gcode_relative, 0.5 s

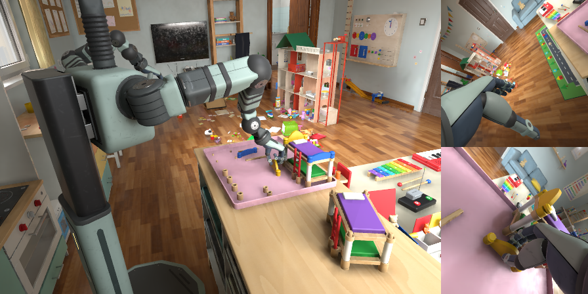R 542 -247 38, 0 1 -100, 82 -57 0, 14, tips 13 26 104, 20 52 105, 5 52 105, -8 34 56. L 396 348 284, -1 0 -100, -100 0 1, 81, tips 13 10 103, 18 -89 104, 3 -89 105, -11 -90 102. Base. Camera -256 -857 572, 59 69 -42, 74 -67 -6

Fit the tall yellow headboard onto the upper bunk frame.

T1 G91 G1 X0.0 Y0.0 Z0.0 A0.0 B0.0 C0.0 S0.0
T1 M100 (thumb) 0.1 2.7 0.2
T1 M100 (index) 0.1 -7.3 0.2
T1 M100 (middle) 0.0 -3.4 0.3
